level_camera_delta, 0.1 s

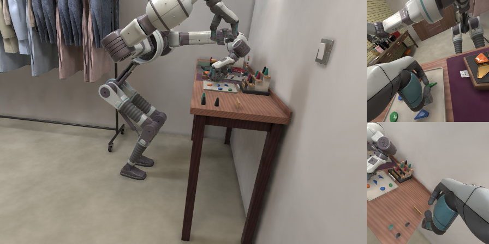R 184 99 1150, 1 100 0, 97 -1 22, 8, tips 24 37 133, 26 78 135, 9 54 92. L 240 371 1556, -5 100 2, 94 4 34, 0, tips 24 -44 133, 27 -71 136, 9 -55 81. Camera 1270, 3 39 92, 100 -9 0

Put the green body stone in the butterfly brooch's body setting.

R500500500500500500501t500499501i500500500m500500500 L500487505500498500500t501496498i501504498m500500500
